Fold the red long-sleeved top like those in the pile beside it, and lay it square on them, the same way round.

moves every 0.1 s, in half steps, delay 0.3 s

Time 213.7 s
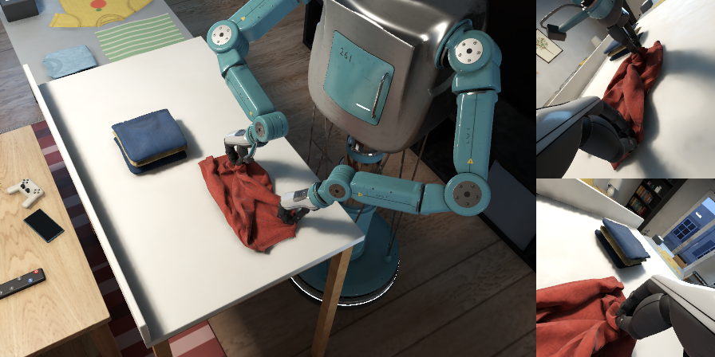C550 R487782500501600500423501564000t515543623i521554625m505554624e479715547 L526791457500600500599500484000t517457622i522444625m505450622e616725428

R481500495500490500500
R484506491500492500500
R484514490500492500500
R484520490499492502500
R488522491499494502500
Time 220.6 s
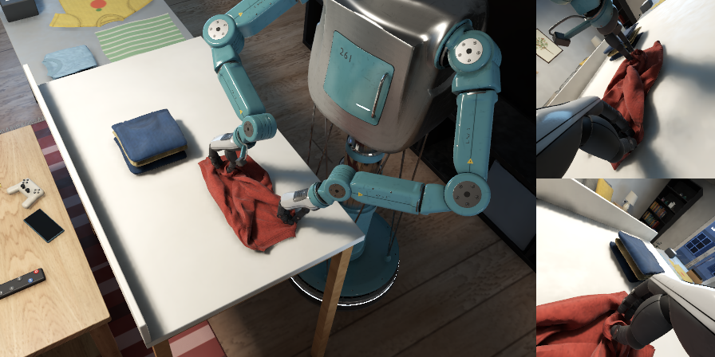C550 R478785498500600499414500552021t515529624i521565626m504565626e477712548 L526791457500600500599500484000t517457622i522444625m505450622e616725428

R499452496502482499500
R498464493502480501500
R498476491500476500500
R498480491500474500500e488476505
R499480489500474500500e488474505
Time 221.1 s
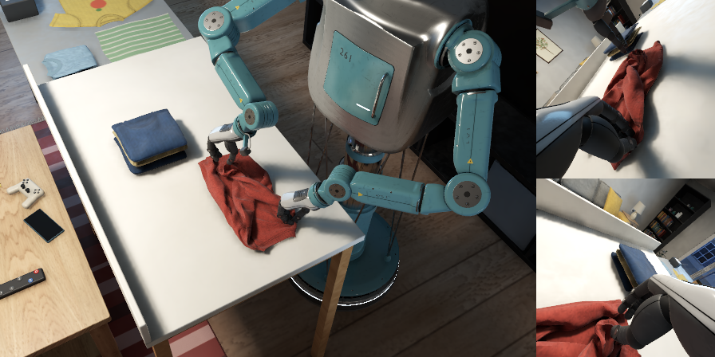C550 R477775497500600500409500542022t515529624i521565626m504565626e474707550 L526791457500600500599500484000t517457622i522444625m505450622e616725428

R499480487500472500500
R500480485500472500500
R500482484500470500500
R501482482500468500500
R501484482501468498500
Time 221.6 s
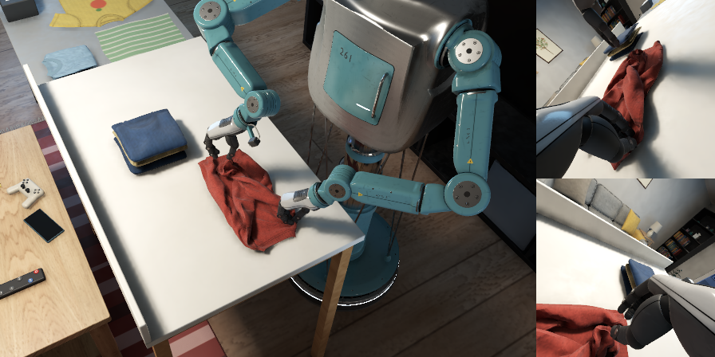C550 R477769494500600500402500519022t515529624i521565626m504565626e471701552 L526791457500600500599500484000t517457622i522444625m505450622e616725428

R501484480500468500500
R502486478500466500500e492478506
R502486476500464500500e492476506
R501488473500464500500e492478508
R503490474498464499500
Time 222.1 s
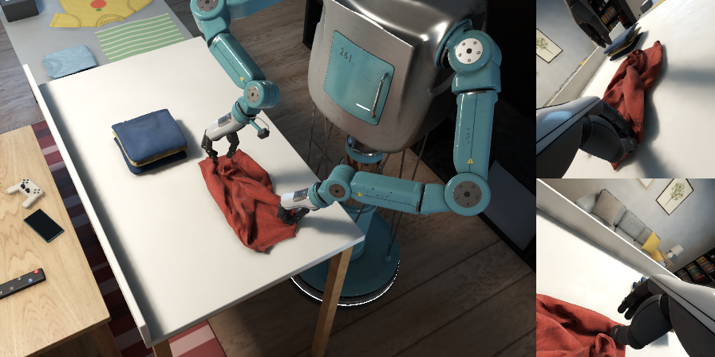C550 R477764489500600500401500490022t515529624i521565626m504565626e469697553 L526791457500600500599500484000t517457622i522444625m505450622e616725428

R503492474499464498500
R503494474501462498500
R503496472500462500500
R505498472500462500500
R505498472500462500500e498486501
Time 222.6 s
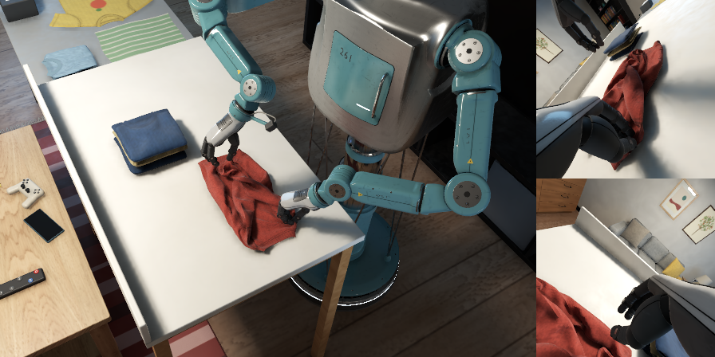C550 R478761482500600500410500457022t515529624i521565626m504565626e467692555 L526791457500600500599500484000t517457622i522444625m505450622e616725428

R505500472498462499500e498486499
R506500471498462499500
R506502471500464500500
R506500469500464500500
R508500469498464499500
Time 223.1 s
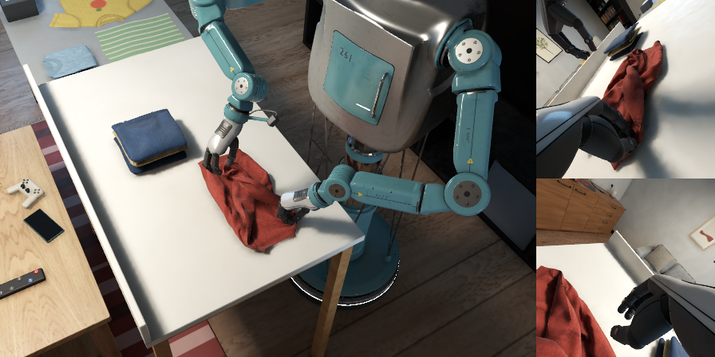C550 R480760475500600500430500428022t515529624i521565626m504565626e466689556 L526791457500600500599500484000t517457622i522444625m505450622e616725428

R508502469498464499500
R508504469501464498500
R508506469501464498500e506488479
R510506470500466500500e507484475
R510504470500468500500
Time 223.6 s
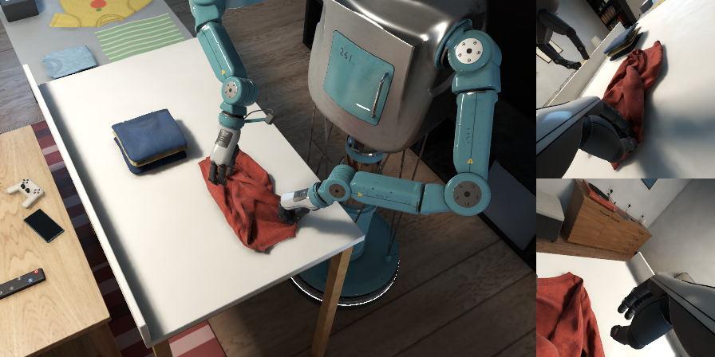C550 R482761467500600500458500409022t515529624i521565626m504565626e467687554 L526791457500600500599500484000t517457622i522444625m505450622e616725428

R510506470500468500500
R508506471500468500500
R510506472498470499500
R510508472498472499500
R509508473500472500500
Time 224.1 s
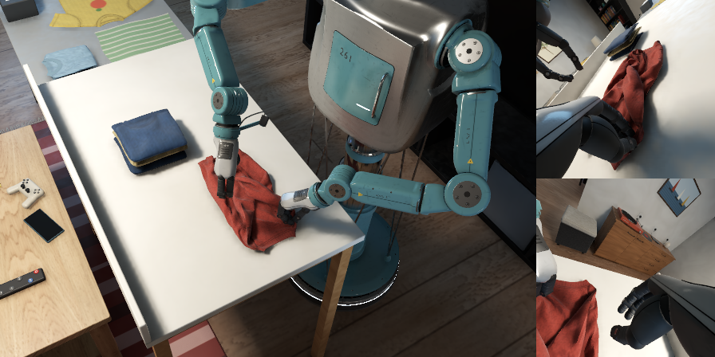C550 R484762459500600501488501401022t515529624i521565626m504565626e469684547 L526791457500600500599500484000t517457622i522444625m505450622e616725428

R509508473500474500500
R509508475500474500500
R508510477500476500500
R508510477500478500500
R508510479499480502500
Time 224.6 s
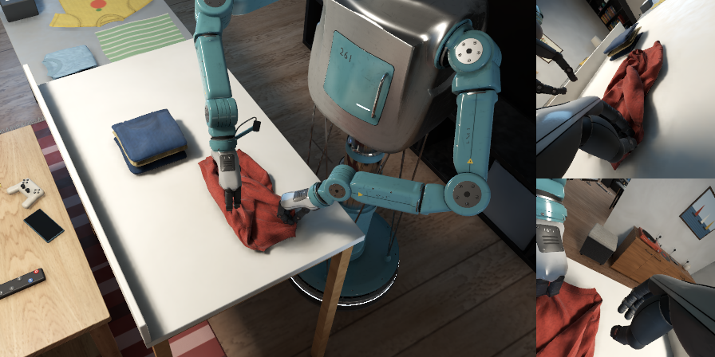C550 R487764451501600500514500401022t515529624i521565626m504565626e472686540 L526791457500600500599500484000t517457622i522444625m505450622e616725428

R507508481499482502500
R504506486500488500500
hold
R500500500
hold
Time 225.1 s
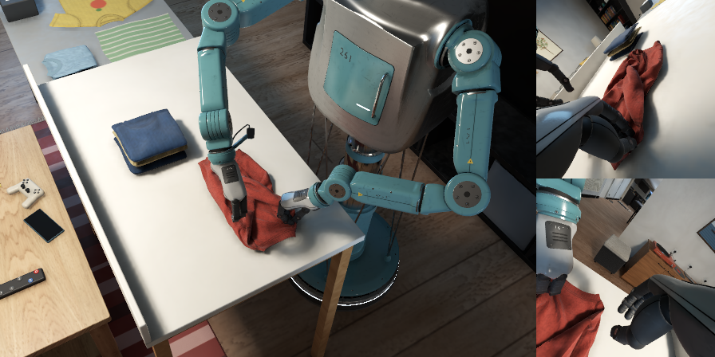C550 R489766446500600501533501406022t515529624i521565626m504565626e477693534 L526791457500600500599500484000t517457622i522444625m505450622e616725428

R500500500t500499500i500501500m500501500
R506506493
R512514487502500501500t500498500i500502500m500502500
R517520482503502503500
R520524479t500498501i500502500m500502500
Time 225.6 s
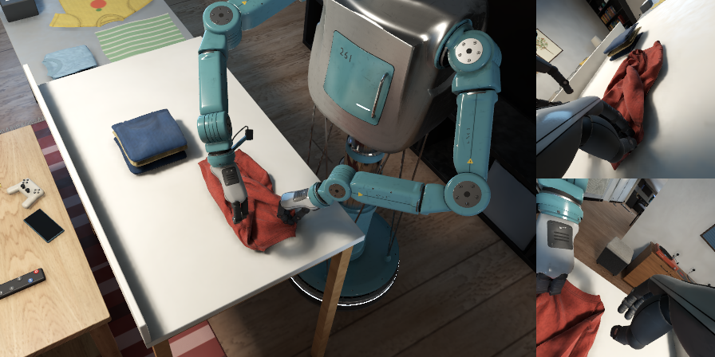C550 R489767445500600501535501406022t515528624i521565626m504565626e478694534 L526791457500600500599500484000t517457622i522444625m505450622e616725428

R520528479503502503500t500498501i500502500m500502500
R518530480504502501500t500498500
R515534483504504501500t500498500i500502500m500502500
R512536487503504503500e532514473
R511538490503502503500
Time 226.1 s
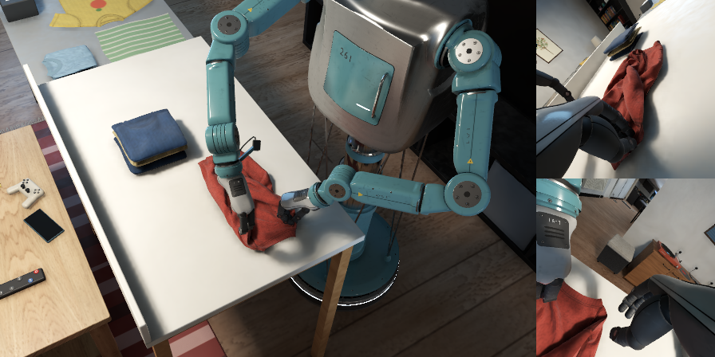C550 R494772441499600503534503406027t515526625i521568626m504568626e484698528 L526791457500600500599500484000t517457622i522444625m505450622e616725428

R508538492
R505538495
R503536497e528538495
R501532498e528536495
R500528500
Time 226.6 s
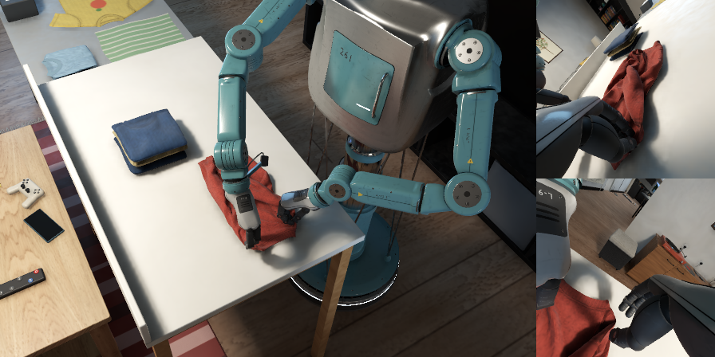C550 R497780438498600506532507405031t515524625i521570626m504570626e492703522 L526791457500600500599500484000t517457622i522444625m505450622e616725428

R500516500
hold
hold
R498500499
R498502499
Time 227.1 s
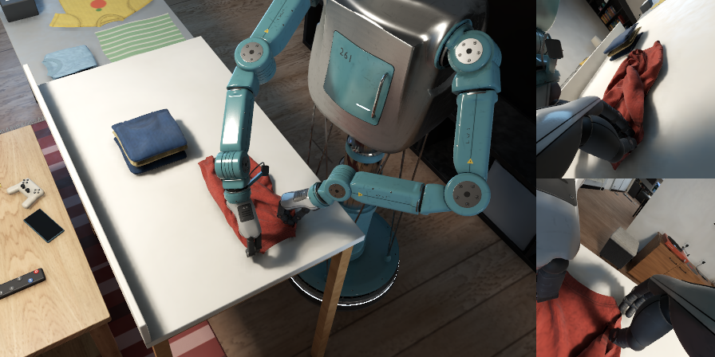C550 R498789437498600506532507406031t515524625i521570626m504570626e499710520 L526791457500600500599500484000t517457622i522444625m505450622e616725428

R500504500
R500504500
R500504500
R500504500
R500504500t500501500i500498500m500499500
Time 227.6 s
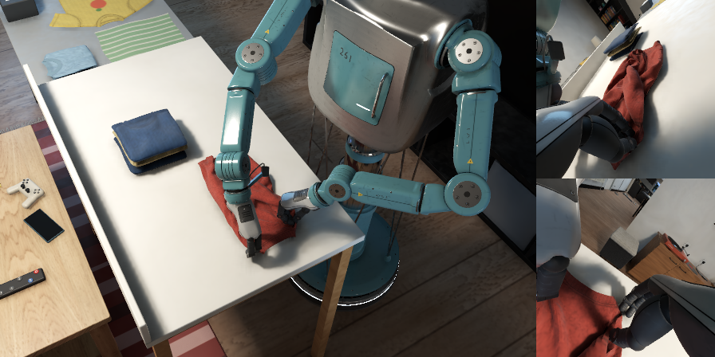C550 R498790437497600506532507405031t515524625i521570626m504570626e499710520 L526791457500600500599500484000t517457622i522444625m505450622e616725428

R500506500
R499504502t501503500i500497500m500497500
Rt501509498i500495499m500497499
R499504504t502517496i499490497m500494498
Rt503526491i499484495m501491497
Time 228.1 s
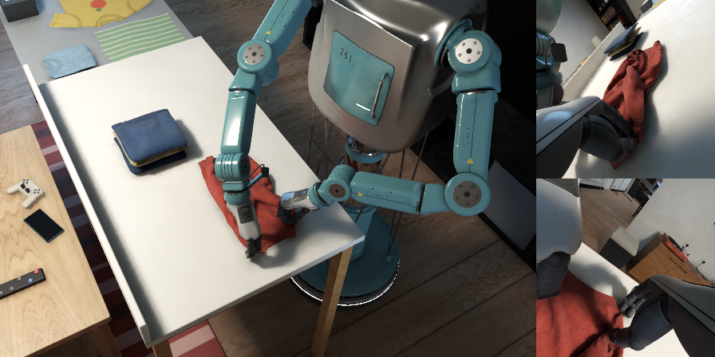C550 R498791437498600506532507405030t515524625i521568626m504569626e501711520 L526791457500600500599500484000t517457622i522444625m505450622e616725428

R499502504t503529488i499482493m501490496
R499502504t503527487i499483493m501490496
R497504503i499484493
R499504502t503523488i500482493m500493498
R499502502t504524488i501480492m500492498
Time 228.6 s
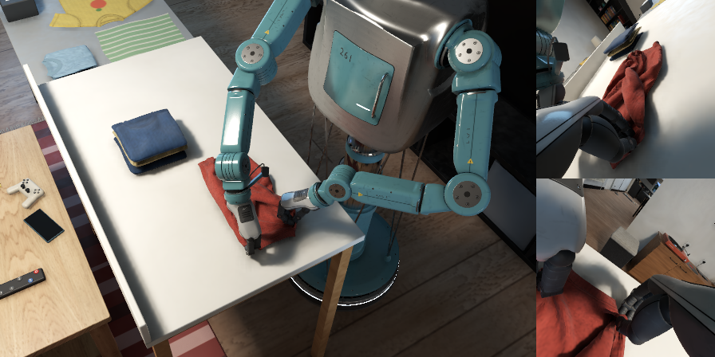C550 R497791438497600506532507405000t516543620i521558623m505559622e499711521 L526791457500600500599500484000t517457622i522444625m505450622e616725428

R499504504t504525487
Rt503524487i495480491m500492497
Rt503522488i491486494m500491497
R499504504i492485493
Rt506523487i497480490m501489496
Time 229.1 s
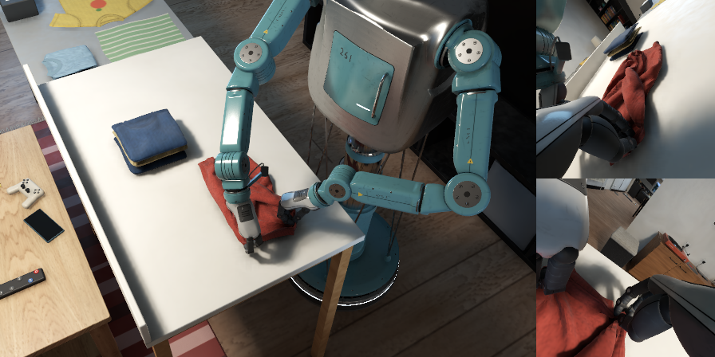C550 R497791439498600506532506405000t516548619i529552622m505557623e498711521 L526791457500600500599500484000t517457622i522444625m505450622e616725428

R497504505i500479490
hold
Rt507524486i499478489
Rm500488495
hold
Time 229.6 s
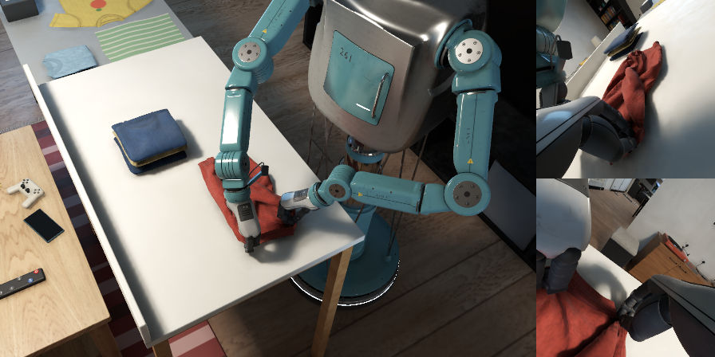C550 R497791439498600506532506405000t513548619i520555624m504557624e497711522 L526791457500600500599501484000t517457622i522444625m505450622e616725428

hold
Rt506525486
R499502502 L499502502
R497494505500498500500 L499494504501504498500
R496486507498496499500i497478489m502488494 L498486506501506498500
R494480509e476498520 L497480505499508498500
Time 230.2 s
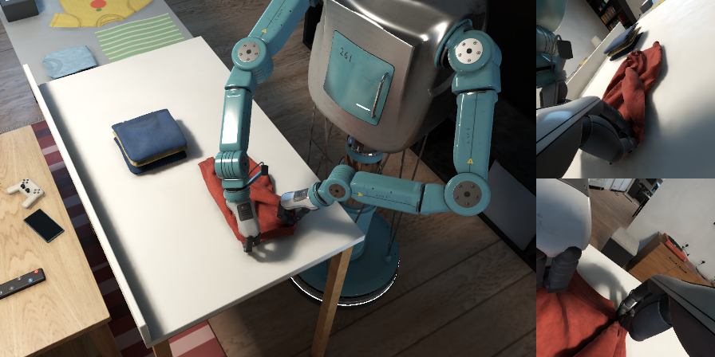C550 R497791439498600506532506405000t513548620i522555624m502556624e497711522 L526791457500600500599500484000t517457622i522444625m505450622e616725428

R493476511496498499500 L495476509499510498500
R493474512497496497500t507525485 L493472512499510498500
R490470514497496497500 L492472514499510498500
R490468516496496499500 L490472516501512498500
R489470518496496499500 L491470518501514496500
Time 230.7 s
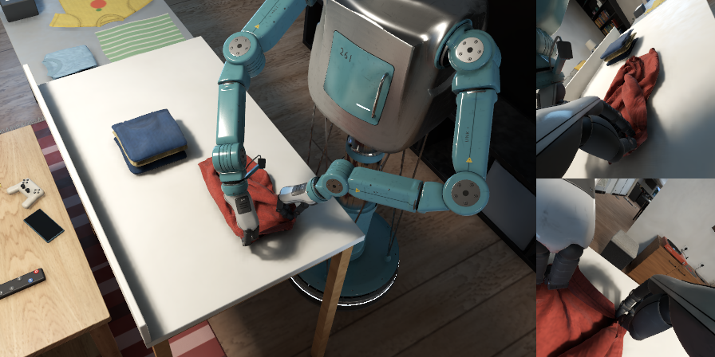C550 R496787442498600504534504406000t513549620i522555624m503556625e491710527 L525786459502600500597498477000t517457622i522444625m505450622e614723427

R488470520497496497500 L488468520499514496500
R486468521497496497500 L488470522499514496500
R485470525495494497500i497478489 L487470524499514498500
R485470525 L487470525499514498500
R484472527496496499500 L486472527499512498500
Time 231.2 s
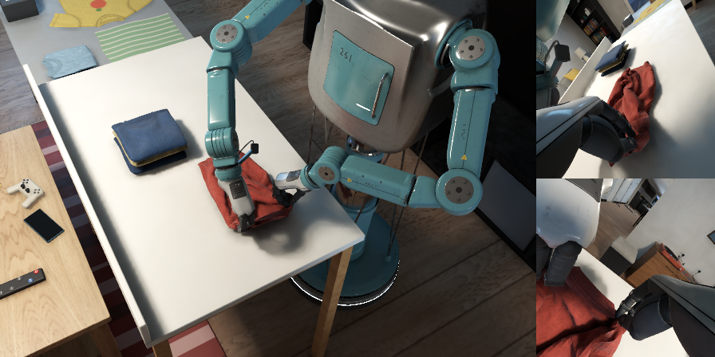C550 R493778446500600500538501407000t513548620i522555624m503556625e483707534 L523778463504600498594495466000t517457622i522444625m505450622e609720425

R485474525496496499500t507526485m502487494 L484474527499512498500
R485476525497496497500 L485476525499512498500
R486478521497496497500 L486478523499510498500
R488482520497496497500i497477488e484488523 L488482520501508498500
R492488514e488488515 L492488514501506498500
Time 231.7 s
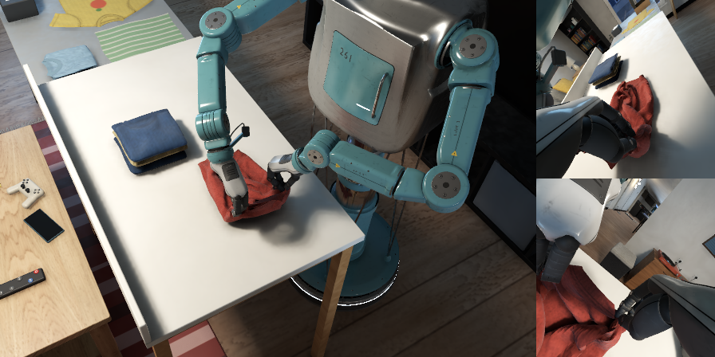C550 R489771452501600497541497409000t513548620i522554624m503556625e476704543 L519772470506600497590493456000t517457622i522444625m505450622e601717425

R496494507t506527484e496496507 L496494507
hold
hold
Rm502486493
hold
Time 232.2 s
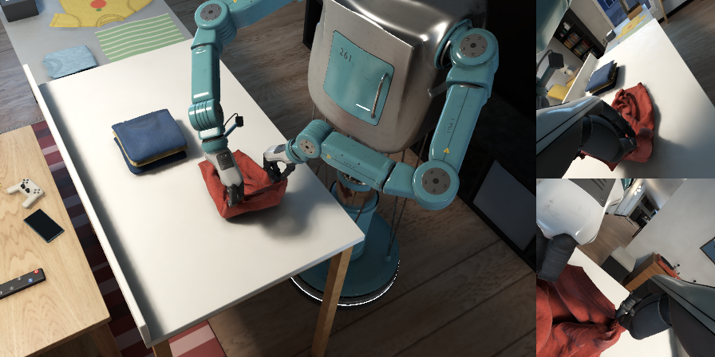C550 R487767456503600495544494410000t513548620i522554625m503556625e472702548 L517768474508600496586491450000t517457622i522444625m505450622e595716426

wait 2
R497494505498498499500 L497492505500504500500
R493486512 L493486512498508499500
R490484516496498499500 L489482518499508498500
R489484518496498499500 L490484520499510498500
R488484520497496497500 L488482520498510499500
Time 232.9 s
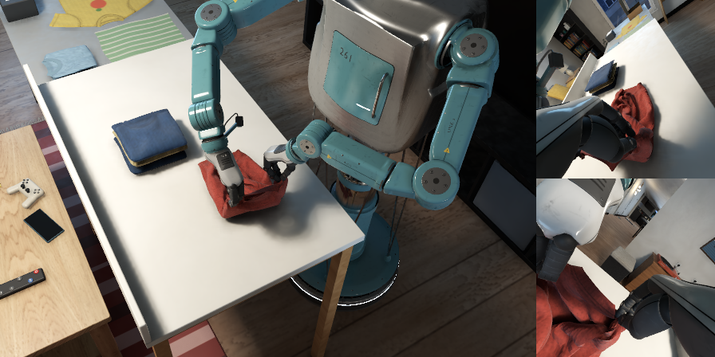C550 R486767456503600494544494410000t513549620i522554625m504557625e472702549 L517767474508600496586491450000t517457622i522444625m505450622e595715426

R487482519497496497500 L488482520499510498500
R486486521496496499500 L488484522499512498500
R486488523496496499500 L487486525499512498500
R484490527497496497500 L487488525499514498500
R486490527497496497500 L484490527499514498500
